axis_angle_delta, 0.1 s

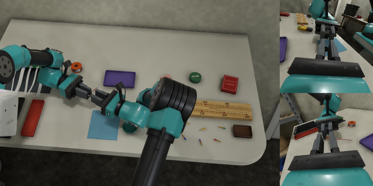R 629 53 91, 25 97 3, 97 -25 0, 20. L 642 97 83, -26 -97 1, -97 26 0, 12. Camera -286 -332 1196, 66 15 -74, 25 -97 3

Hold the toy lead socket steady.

right position: 0.3 1.0 0.2; rotation: 0.21 -0.75 -0.62 0.8
left position: 0.0 0.0 0.0; rotation: 0.88 -0.12 -0.47 0.1; gripper: 0.0
